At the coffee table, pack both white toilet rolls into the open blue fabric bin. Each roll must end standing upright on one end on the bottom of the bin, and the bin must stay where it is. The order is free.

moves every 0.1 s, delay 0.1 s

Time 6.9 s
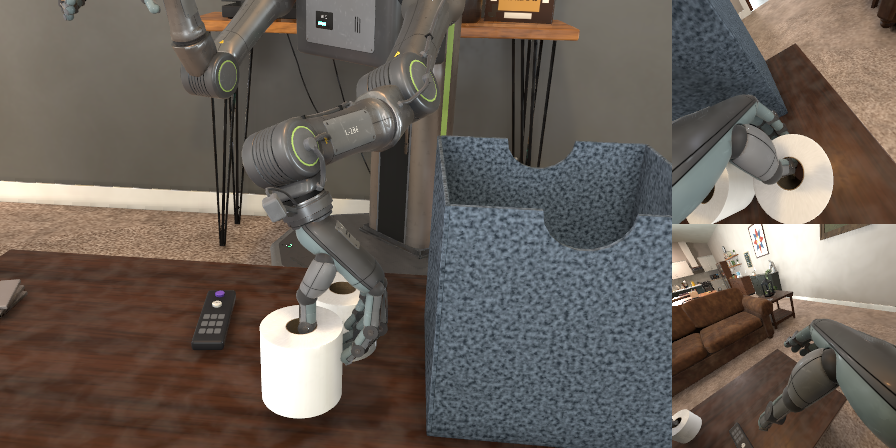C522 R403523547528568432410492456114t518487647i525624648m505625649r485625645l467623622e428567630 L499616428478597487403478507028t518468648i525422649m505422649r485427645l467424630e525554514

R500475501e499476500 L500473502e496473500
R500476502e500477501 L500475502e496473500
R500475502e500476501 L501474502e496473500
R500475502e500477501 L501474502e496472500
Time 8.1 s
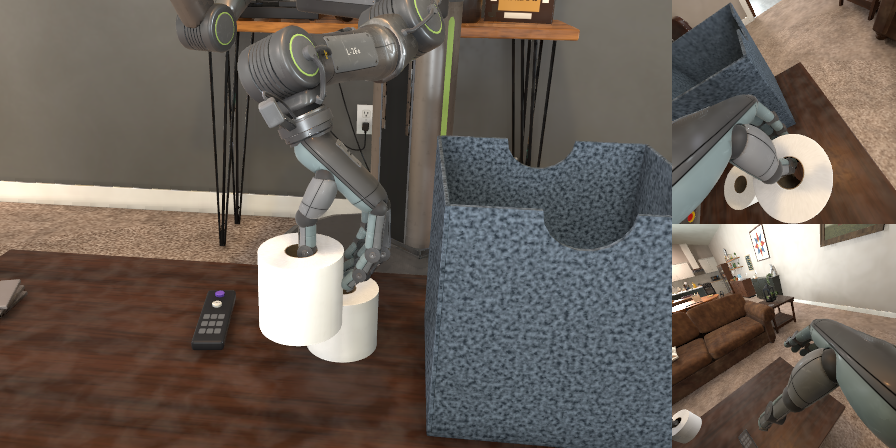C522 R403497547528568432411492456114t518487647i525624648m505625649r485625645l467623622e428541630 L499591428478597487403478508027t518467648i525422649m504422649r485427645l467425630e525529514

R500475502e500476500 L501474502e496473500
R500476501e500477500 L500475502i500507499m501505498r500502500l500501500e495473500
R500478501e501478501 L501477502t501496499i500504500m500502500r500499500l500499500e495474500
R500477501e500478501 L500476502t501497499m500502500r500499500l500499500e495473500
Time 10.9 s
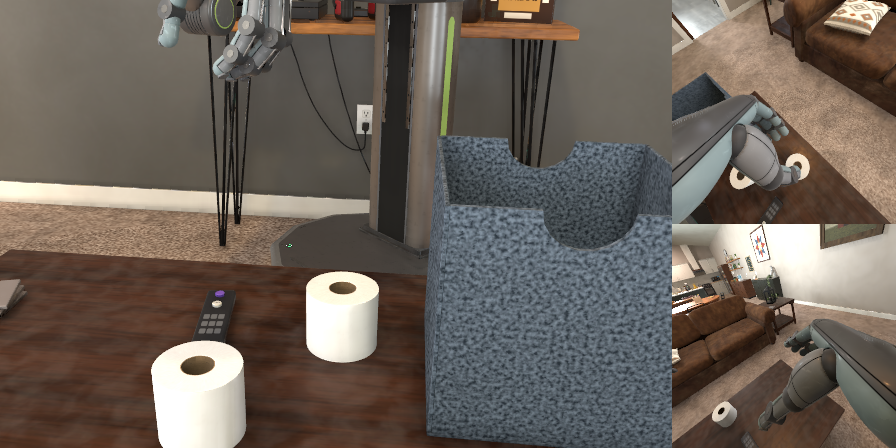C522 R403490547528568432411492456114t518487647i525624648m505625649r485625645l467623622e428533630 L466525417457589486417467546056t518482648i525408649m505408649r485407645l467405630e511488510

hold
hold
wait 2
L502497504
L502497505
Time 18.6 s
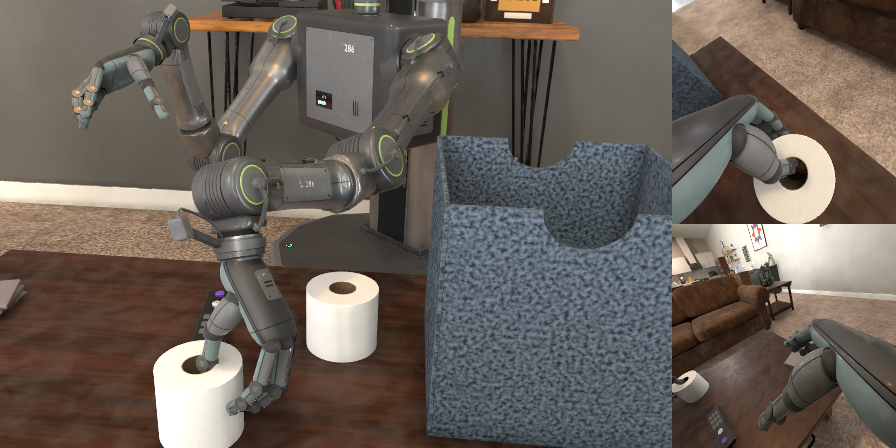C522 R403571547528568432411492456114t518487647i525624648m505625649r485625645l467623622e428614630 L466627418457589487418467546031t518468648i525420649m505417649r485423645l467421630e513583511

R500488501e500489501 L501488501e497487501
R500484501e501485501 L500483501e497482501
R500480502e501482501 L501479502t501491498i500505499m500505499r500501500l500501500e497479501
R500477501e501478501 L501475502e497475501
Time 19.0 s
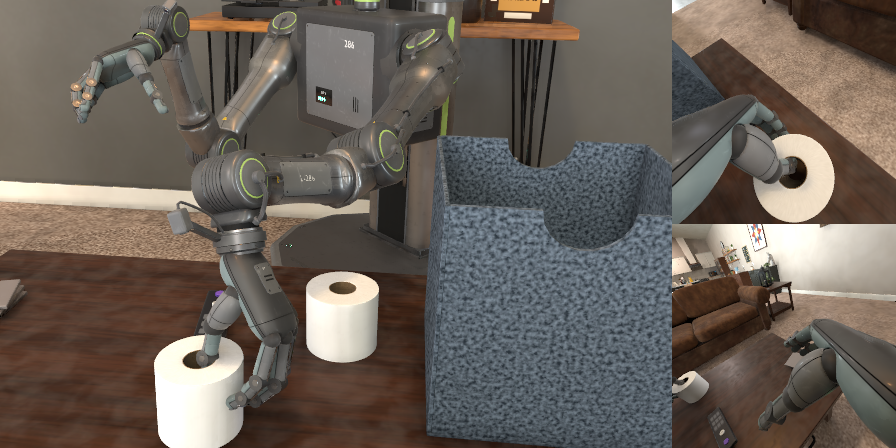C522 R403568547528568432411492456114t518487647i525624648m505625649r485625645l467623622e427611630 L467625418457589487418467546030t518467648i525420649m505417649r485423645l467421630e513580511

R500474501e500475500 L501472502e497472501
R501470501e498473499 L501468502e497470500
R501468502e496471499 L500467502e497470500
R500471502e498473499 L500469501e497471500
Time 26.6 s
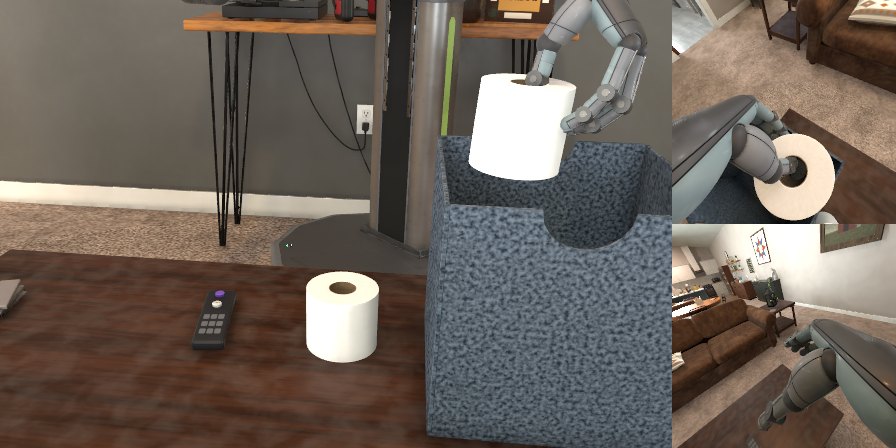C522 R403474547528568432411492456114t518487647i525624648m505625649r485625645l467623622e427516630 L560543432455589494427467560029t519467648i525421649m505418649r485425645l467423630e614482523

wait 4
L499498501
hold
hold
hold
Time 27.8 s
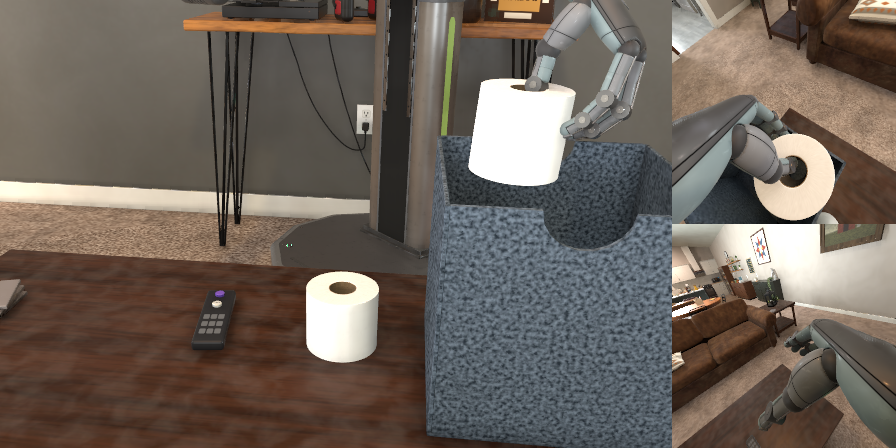C522 R403474547528568432411492456114t518487647i525624648m505625649r485625645l467623622e427516630 L560545432455589494427467560029t519466648i525421649m505418649r485425645l467423630e614483523

L502544501
L503554501
L502559501
L501561502
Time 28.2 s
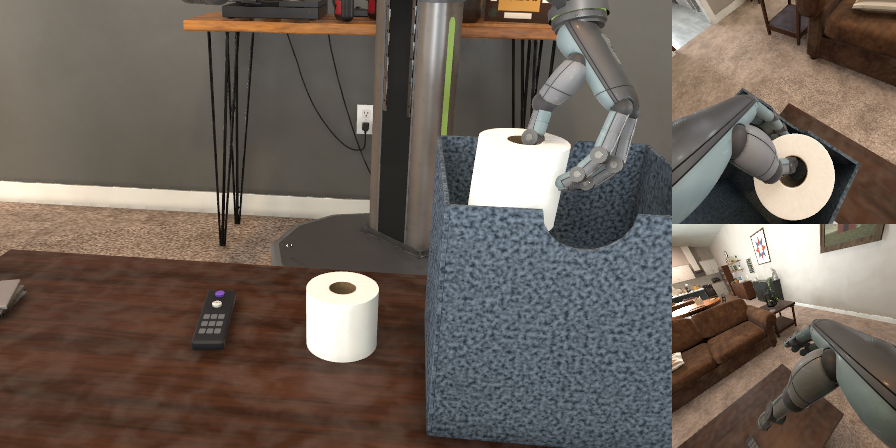C522 R403474547528568432411492456114t518487647i525624648m505625649r485625645l467623622e427516630 L561562432455589495427467560029t519466648i525421649m505418649r485425645l467423630e611495525

L500562502
L500562502
L500562502
L500562502
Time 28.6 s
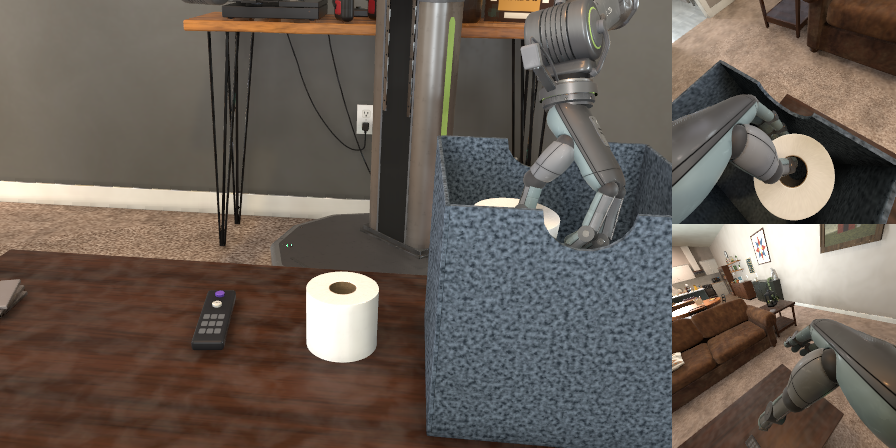C522 R403474547528568432411492456114t518487647i525624648m505625649r485625645l467623622e427516630 L561585432455589495427467560029t519466648i525421649m505418649r485425645l467423630e604511528

L500562502
L500561501
L500557501
L500552502
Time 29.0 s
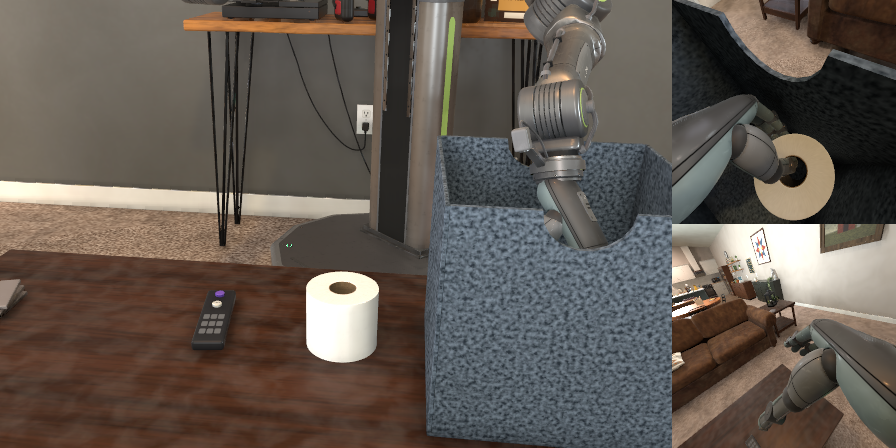C522 R403474547527568432410492456114t518487647i525624648m505625649r485625645l467623622e427516630 L561608432455589495428466560029t519466648i525421649m505418649r485425645l467423630e592523530

L501542502
L501531501t499492499m500506498
L501519501
L500511502
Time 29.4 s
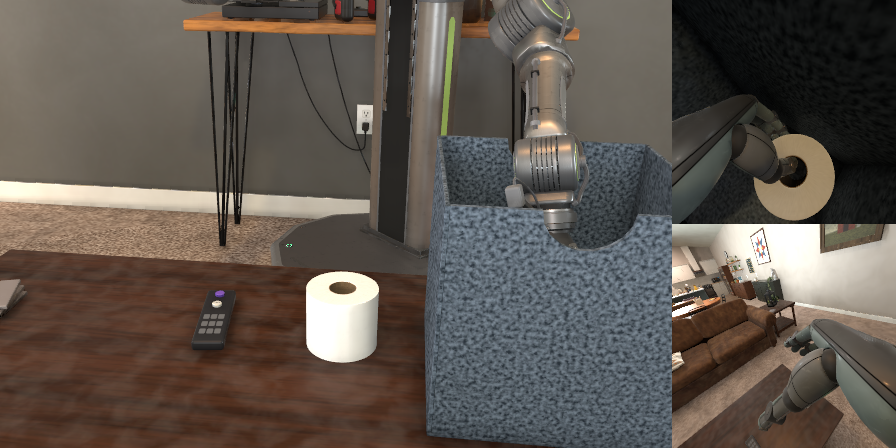C522 R403474547527568432410492456114t518487647i525624648m505625649r485625645l467623622e427516630 L561623432455589495428466560029t518467648i525421649m505418649r485425645l467423630e578528529

hold
Lt500491498i499505499m500506498r500501500l500501500
hold
L500498502
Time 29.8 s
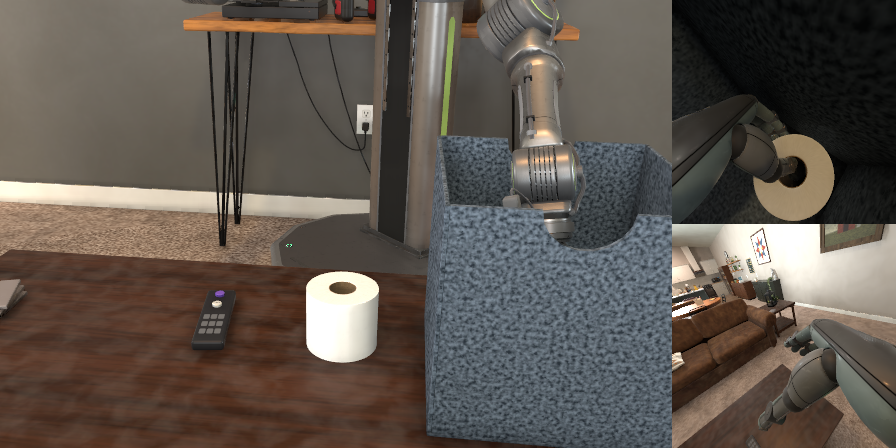C522 R403473547528568432411492456114t518487647i525624648m505625649r485625645l467623622e427516630 L561626432455589494427467560029t518467648i525421649m505419649r485425645l467423630e573528527

hold
hold
Lt500493498i500504499m500504498
Lt500498500i500501500m500501500
L500497502t500501500i500499500m500499500
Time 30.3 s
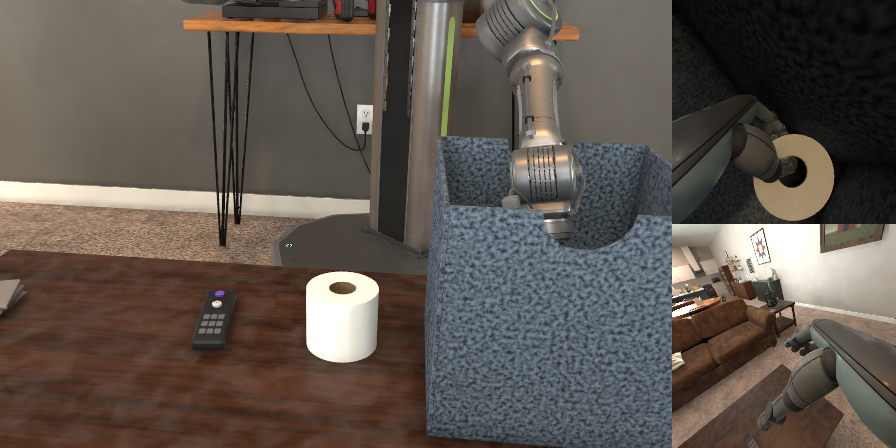C522 R403474547528568432411492456114t518487647i525624648m505625649r485625645l467623622e427516630 L561626432455589494427467560029t518467648i524422649m505419649r485426645l467424630e573528527

Lr500499500l500499500
Li500499500m500499500r500498500l500498500
Lt500500499i500498500m500499500r500498500
Lt500502500i500497500m500497500r500496500l500496500
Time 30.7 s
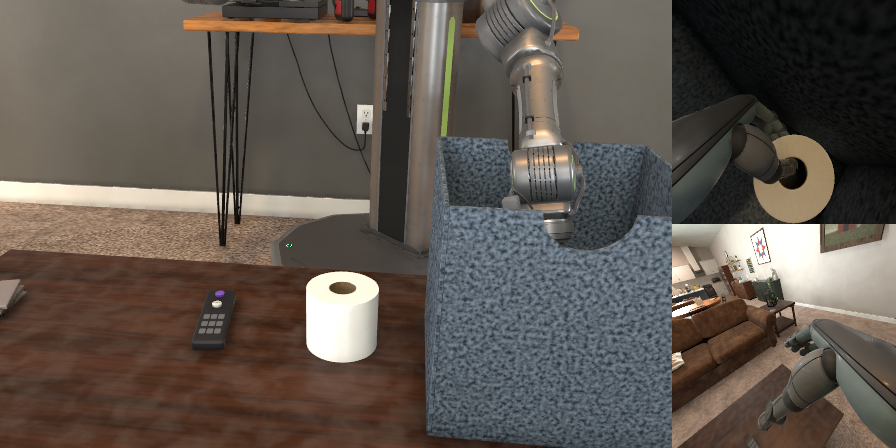C522 R403474547528568432411492456114t518487647i525624648m505625649r485625645l467623622e427516630 L561626431455589494427467560032t518469648i524420649m505418649r485424645l467422630e572528527

Lt500508500i500493500m500493500r500492500l500492500
Lt500512500i500490500m500490500r500486500l500487500
L500497503i500490500m500491500r500488500l500486500
L500496503i500495500m500496500r500491500
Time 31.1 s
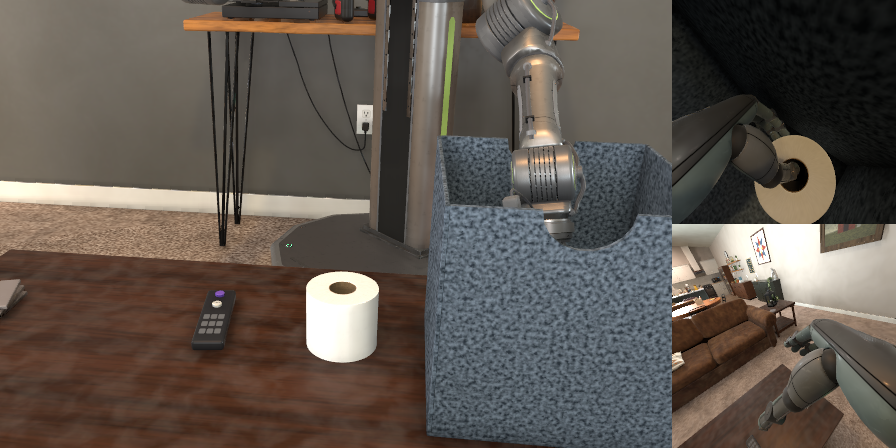C522 R403474547528568432411492456114t518487647i525624648m505625649r485625645l467623622e427516630 L561626431455589494427467560051t518479648i525411649m505409649r485413645l467411630e573528527

Lt500501500i500498500
Lm500501500
hold
hold
L500492502
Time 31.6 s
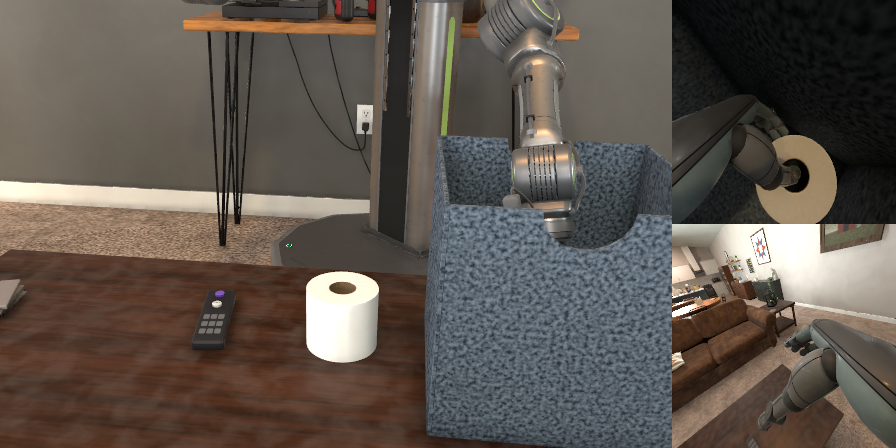C522 R403474547528568432411492456114t518487647i525624648m505625649r485625645l467623622e427516630 L561625432455589494427467560056t518481648i525408649m505407649r485407645l467404630e574528528

L500486502
L501475502
L500465503
L501457507
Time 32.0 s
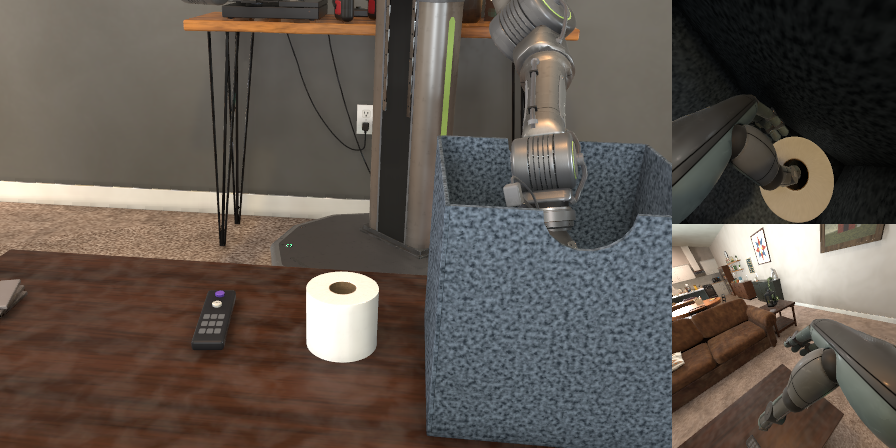C522 R403474547528568432411492456114t518487647i525624648m505625649r485625645l467623622e427516630 L561620432456589494427468560056t518481648i525408649m505407649r485407645l467404630e579528529

L502453513500501500500
L503451519500503499500
L503450525501505498500
L501448530502507497500
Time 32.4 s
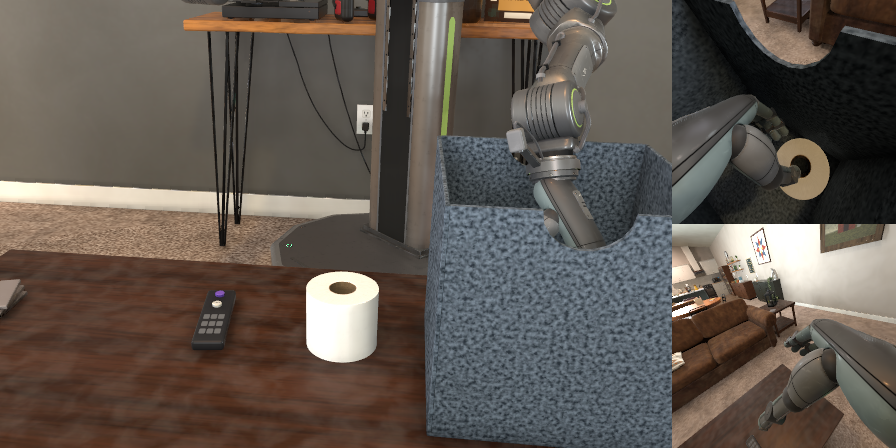C522 R403474547528568432411492456114t518487647i525624648m505625649r485625645l467623622e427516630 L562604436457590494427469561056t518481648i525408649m505407649r485407645l467404630e595525533

L499446532503510496500
L495443531503513495500
L491442529503515494500
L484442525503515493500
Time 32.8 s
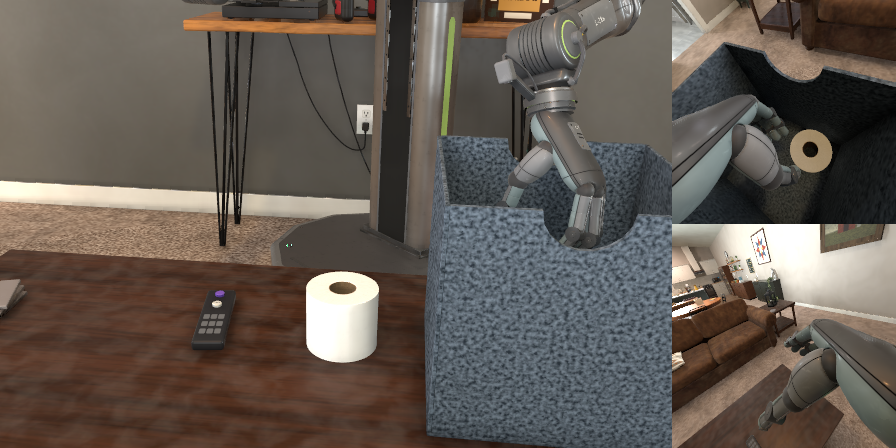C522 R403474547528568432411492456114t518487647i525624648m505625649r485625645l467623622e427516630 L562585447463593500433473569056t518481648i525408649m505407649r485407645l467404630e612513535

L477443521504515493500
L469445515504514492500
L461448510504514492500
L454454506504514492500
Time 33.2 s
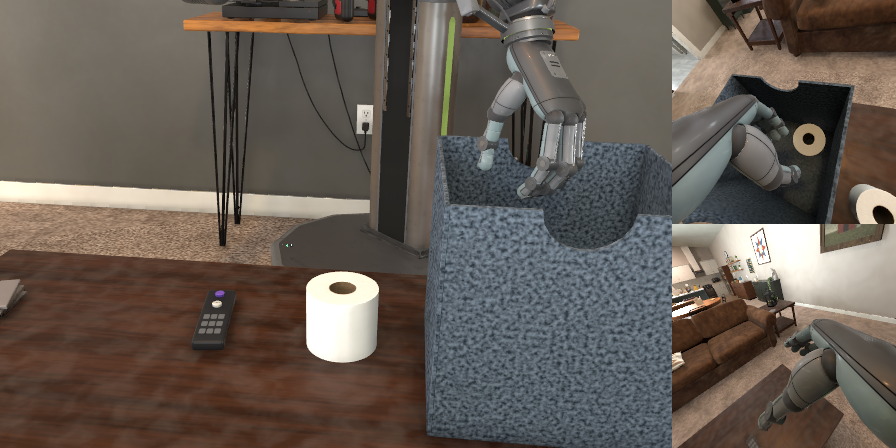C522 R403474547528568432411492456114t518487647i525624648m505625649r485625645l467623622e427516630 L554566454473596509443476579056t518481648i525408649m505407649r485407645l467404630e617500531

L447461503504515492500
L442471502504514492500
L437482502504514492500
L436496504504514492500
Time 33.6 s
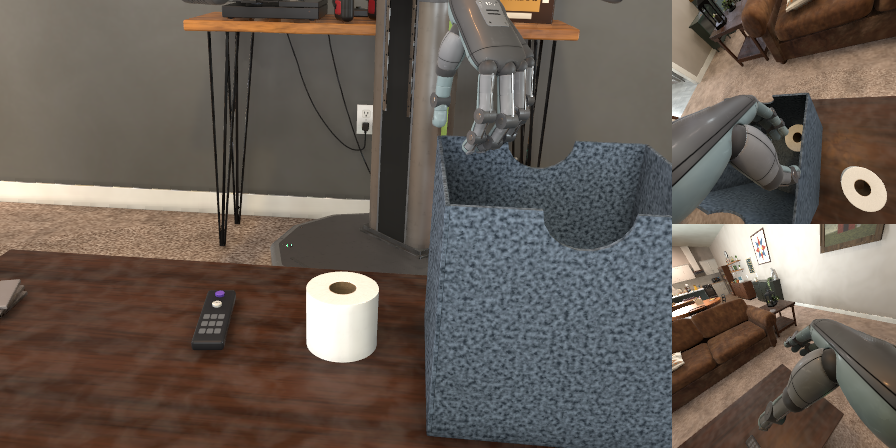C522 R403474547528568432411492456114t518487647i525624648m505625649r485625645l467623622e427516630 L535553455485597517455478587056t518481648i525408649m505407649r485407645l467404630e603504524

L438511506504514491500
L444525509504513491500
L451538511504512491500
L461547513503511493500
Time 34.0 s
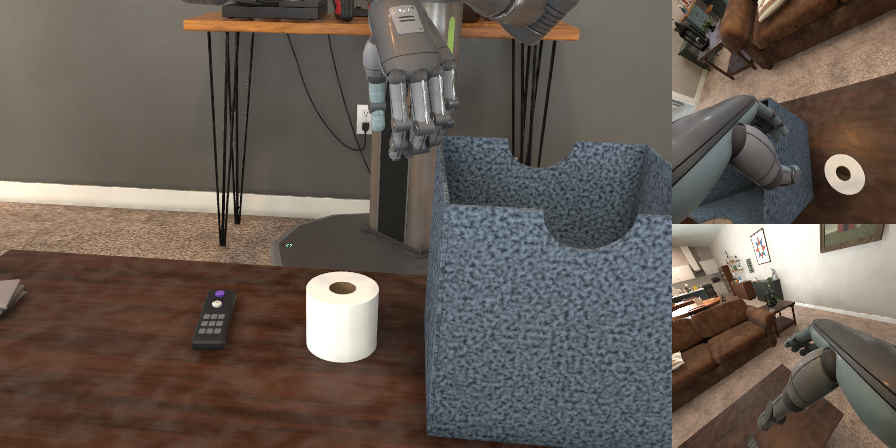C522 R403474547528568432410492456114t518487647i525624648m505625649r485625645l467623622e427516630 L515558457499597524468477592056t518481648i525408649m505407649r485407645l467404630e576518521

L471554513503508494500
L481558512502505496500
L489561511501503497500
L496562510
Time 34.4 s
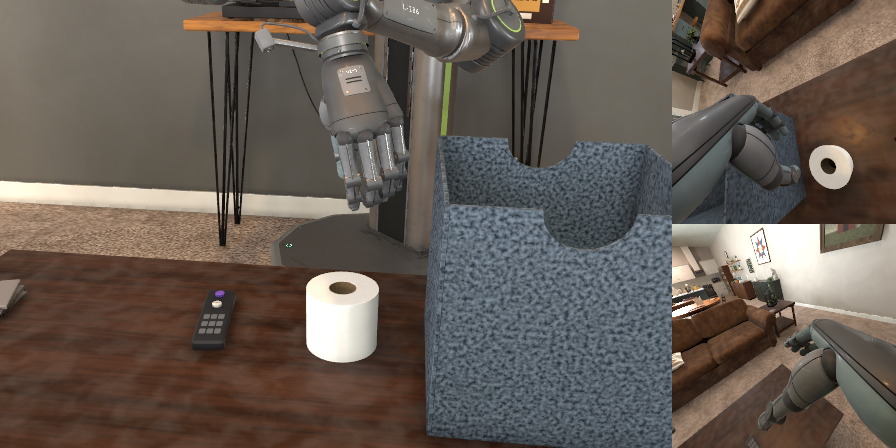C522 R403474547528568432410492456114t518487647i525624648m505625649r485625645l467623622e427516630 L505578462509596528475475594056t518481648i525408649m505407649r485407645l467404630e559531528

L500562509500500499500
L504558508
L505551506
L506539504
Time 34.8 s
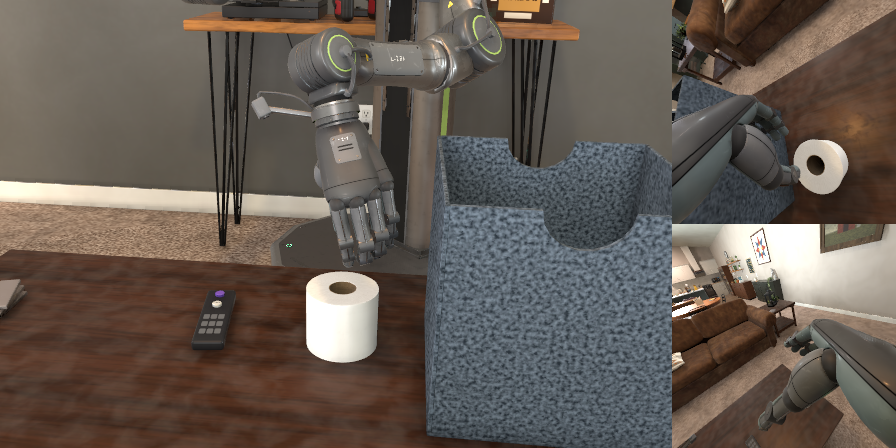C522 R403474547528568432410492456114t518487647i525624648m505625649r485625645l467623622e427516630 L504599465511595529475474593056t518481648i525408649m505407649r485407645l467404630e553539535

L506527503
L505515502
hold
hold
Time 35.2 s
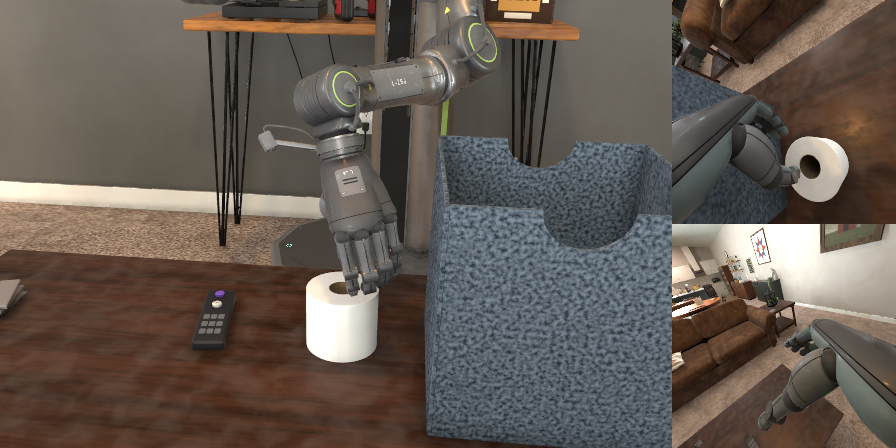C522 R403474547528568432411492456114t518487647i525624648m505625649r485625645l467623622e428516630 L506609465510595529475475593056t518481648i525408649m505407649r485407645l467404630e553542538

L500499501500500500500
hold
hold
L501502501
L501506501
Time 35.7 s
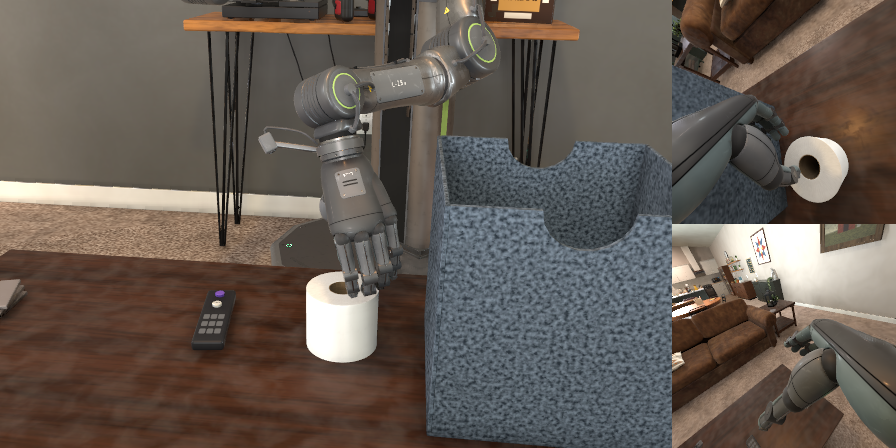C522 R403474547528568432411492456114t518487647i525624648m505625649r485625645l467623622e427516630 L506609465510595529475475593056t518481648i525408649m505407649r485407645l467404630e552542539

L501514501
L501521501
L500525501
L501527501t500498500i500501500m500502500r500502500l500501500
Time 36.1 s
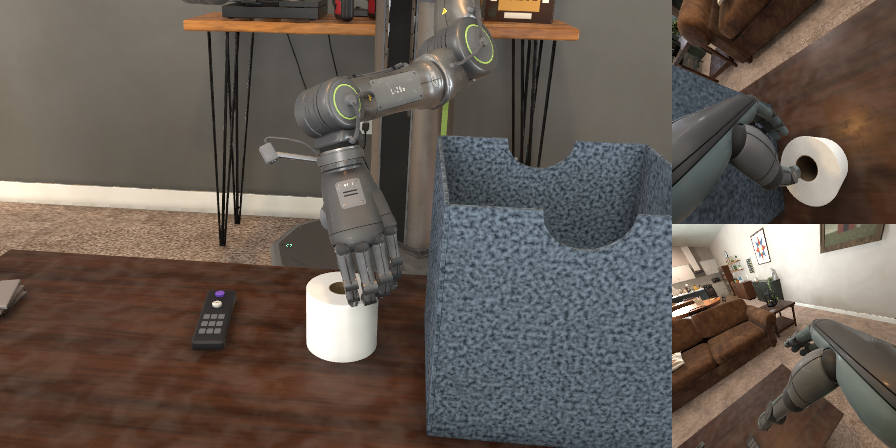C522 R403474547528568432411492456114t518487647i525624648m505625649r485625645l467623622e427516630 L506614465510595529475474593056t518481648i525408649m505407649r485407645l467404630e551543539

L500527501t500494500i500505500m500505500r500506500l500505500
L500526502t500491500i500508500m500508500r500509500l500508500
L500519501t500490500i500510500m500510500r500510500l500510500
L501513501t500489500i500511500m500511500r500511500l501510500
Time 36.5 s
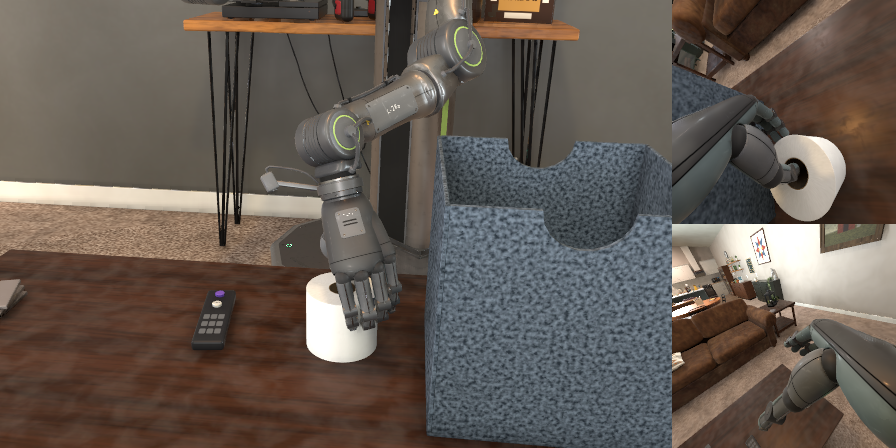C522 R403474547528568432410492456114t518487647i525624648m505625649r485625645l467623622e428516630 L506625465510595529475474593046t518476648i525412649m505412649r485412645l467409630e546544540

L501506501t500490500i500511500m500511500r500511500l501510500
Lt500500499i501500500m500499500r500504499l500504500
Lt501496498i500500499
Lt501491497i500502498m500497499r500498500
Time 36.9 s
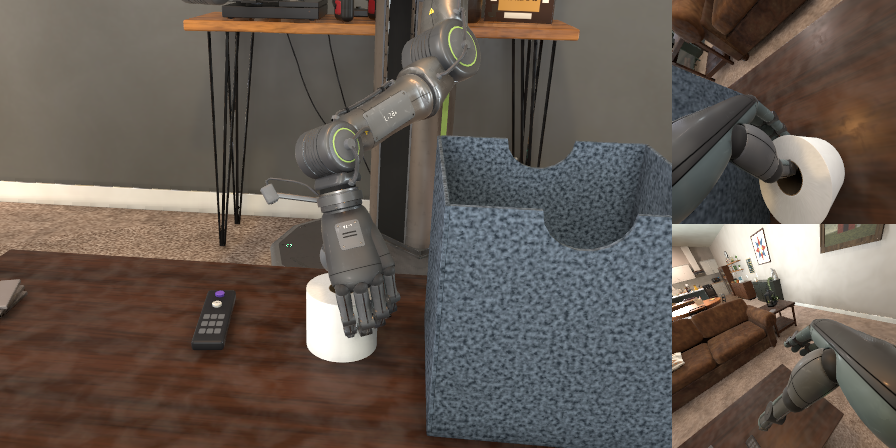C522 R403473547528568432411492456114t518487647i525624648m505625649r485625645l467623622e428516630 L506628465510595529475475593032t518471649i525420650m505423649r485425645l467421630e545543540

Lt501490498i500504499m500501499
Li500506499m500503499l500501500
Lr500501500
Li499507499l500502500
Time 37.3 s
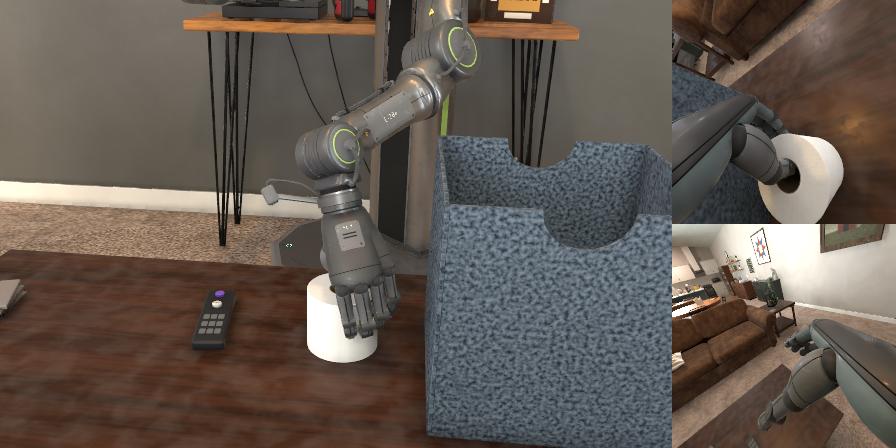C522 R403474547528568432411492456114t518487647i525624648m505625649r485625645l467623622e428516630 L506628465510595529475475593031t518468647i525418649m505421648r485423645l467421630e545544541

Lt501491498r500502500
L500498501
L500494501
L500487501
L500474500
L500462498i500508498m500502500
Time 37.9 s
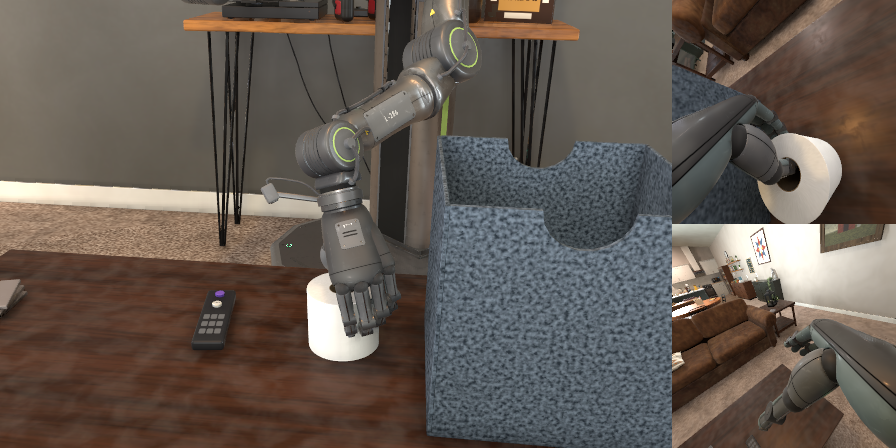C522 R403474547528568432411492456114t518487647i525624648m505625649r485625645l467623622e428516630 L506627465510595529475475593030t518467647i525418649m505421648r485425645l467422630e546544541

L499449494500501500500
L499440491501502501500
L498435489501503501500
L499433488501503500500
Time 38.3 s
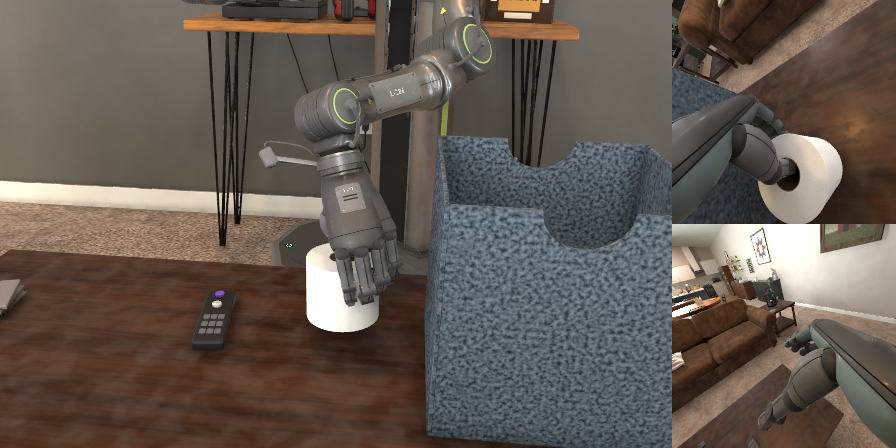C522 R403474547528568432411492456114t518487647i525624648m505625649r485625645l467623622e427516630 L506611463510595528476475594029t518467647i525419649m505422648r485425645l467422630e551542538

L499432487501503500500
L500432486501503500500
L501432485501504500500
L502433485501504500500
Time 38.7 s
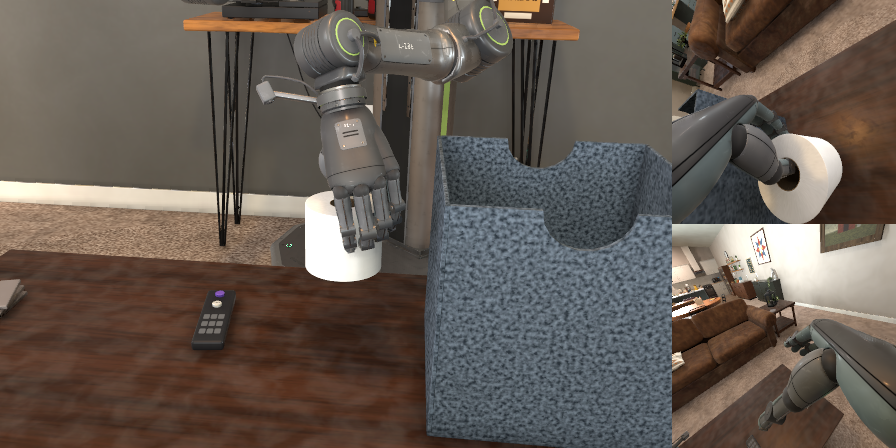C522 R403474547528568432411492456114t518487647i525624648m505625649r485625645l467623622e427516630 L505588459511595528479475595029t518467647i525419649m505422648r485425645l467422630e556534530

L504433485
L507434484500503500500
L512435484500503500500
L518437484500503500500
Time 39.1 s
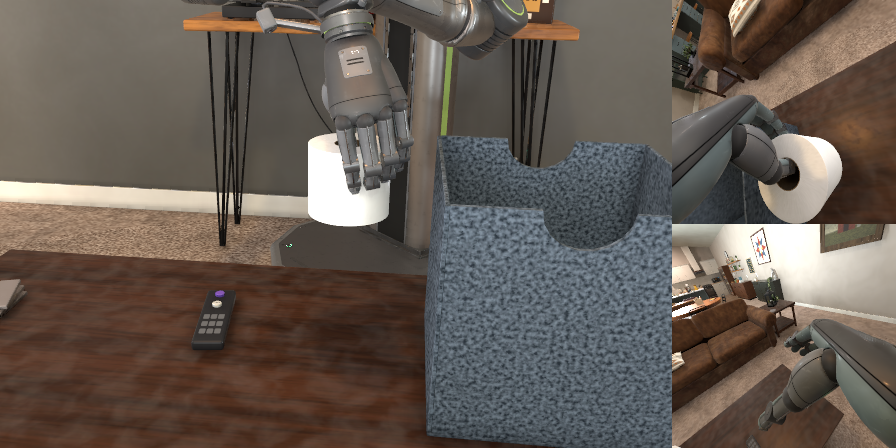C522 R403474547528568432411492456114t518487647i525624648m505625649r485625645l467623622e427516630 L507565453512595527483475595029t518467647i525419649m505422648r485425645l467422630e558523522

L526441485500503501500
L536447486
L547458489501501500500
L556469491
